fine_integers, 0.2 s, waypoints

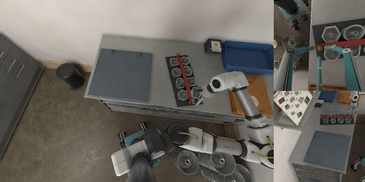R 183 -514 98, 0 0 -100, 59 -81 0, 43, tips 0 -28 200, 24 14 199, -24 14 199. Base. Camera 113 -32 913, 33 -13 -93, -38 -92 -1
18258,-51385,9755,-29832,-9759,-44,4252,0,-2778,19953,2407,1364,19934,-2380,1385,19945,0,0,0

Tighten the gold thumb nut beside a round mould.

18232,-51373,8830,-29835,-9748,-28,4213,0,-2714,19991,2355,1334,19940,-2354,1328,19963,14,-11,0
